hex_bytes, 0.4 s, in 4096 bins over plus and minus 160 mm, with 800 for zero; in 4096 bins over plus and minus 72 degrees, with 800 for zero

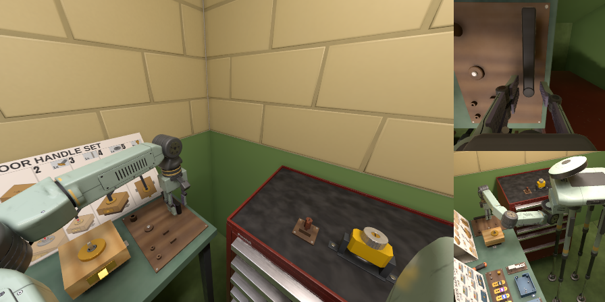R -188 434 440, 0 100 0, 65 0 76, 40. Base. Camera 475, 0 42 91, 100 0 0

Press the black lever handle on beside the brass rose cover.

801803846800800800AAE800800800
